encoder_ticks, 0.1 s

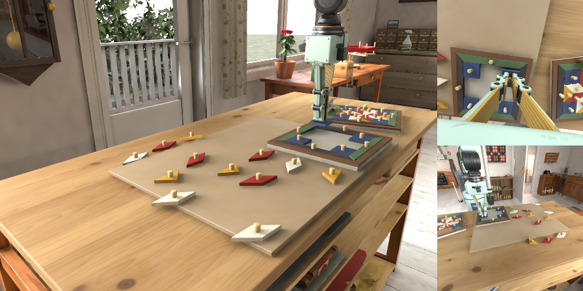R joints -12 29 126 0 25 13, 610 125 915, 0 0 -100, -1 -100 0, 11. Torso joints 84. Camera 152 1123 1198, 63 -70 -35, -75 -67 -2
1909,2376,3482,2045,2335,2192,11,84

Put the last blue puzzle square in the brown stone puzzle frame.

1909,2384,3483,2045,2325,2194,0,84
